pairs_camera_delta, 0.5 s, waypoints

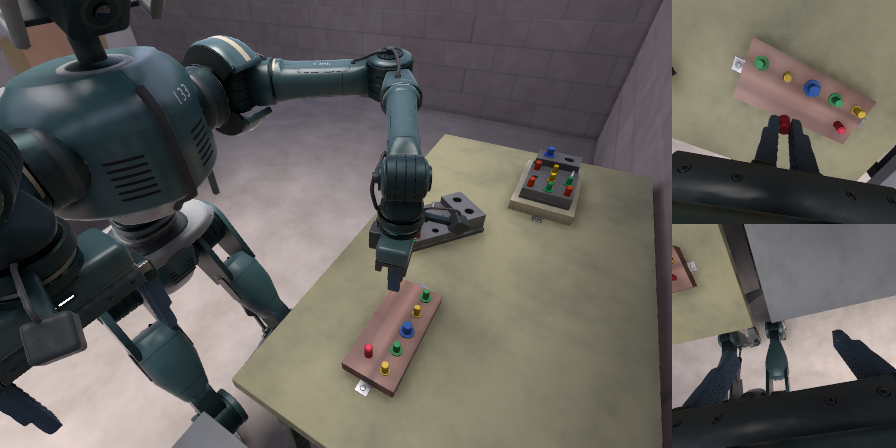R -214 131 337, 5 76 64, -54 56 -63, 110. L 104 97 614, 5 76 64, -35 62 -71, 13. Base. Camera 582, -5 -76 -64

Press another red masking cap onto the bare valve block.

R: position x=+0 y=+0 z=+0 | L: position x=+79 y=-116 z=+131 rotation rx=+0.3 ry=+0.0 rz=+0.1 grip=-13 | base forward=+0 left=+0 turn_left=+0.0
